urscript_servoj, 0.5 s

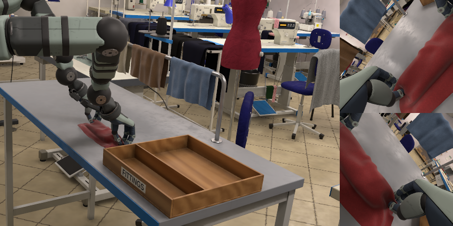R joints 99 28 51 105 40 35 -24, 522 -131 832, 1 1 -100, 100 6 1, 0, tips 14 37 102, 18 50 105, 3 49 104, -11 46 102. L joints 107 8 38 100 34 28 -7, 529 71 831, 1 -1 -100, -100 8 -1, 0, tips 13 -36 103, 17 -48 105, 3 -48 105, -10 -45 102. Torso joints 748. Base. Camera -175 -1245 1354, 59 75 -30, 80 -60 9
servoj([1.7335, 0.4958, 0.8917, 1.8331, 0.6957, 0.6157, -0.4252]) # right
rq_move(255) # right
set_thumb([0.014, 0.037, 0.102]) # right
set_index([0.018, 0.050, 0.105]) # right
set_middle([0.003, 0.049, 0.104]) # right
set_ring([-0.011, 0.046, 0.102]) # right
servoj([1.8651, 0.1415, 0.6678, 1.7476, 0.6007, 0.4951, -0.1272]) # left
rq_move(255) # left
set_thumb([0.013, -0.036, 0.103]) # left
set_index([0.017, -0.048, 0.105]) # left
set_middle([0.003, -0.048, 0.105]) # left
set_ring([-0.010, -0.045, 0.102]) # left
set_torso([0.748])
set_base([0.000, 0.000, 0.0000])

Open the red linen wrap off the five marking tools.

servoj([1.7631, 0.5012, 0.8979, 1.8586, 0.7290, 0.6017, -0.4036]) # right
set_thumb([0.014, 0.044, 0.099]) # right
set_index([0.017, 0.044, 0.103]) # right
set_middle([0.003, 0.047, 0.103]) # right
servoj([1.8949, 0.1495, 0.6757, 1.7738, 0.6169, 0.4837, -0.1157]) # left
set_thumb([0.014, -0.044, 0.100]) # left
set_index([0.017, -0.042, 0.103]) # left
set_middle([0.003, -0.045, 0.104]) # left
set_ring([-0.010, -0.044, 0.102]) # left
set_base([0.000, 0.000, 0.0001])
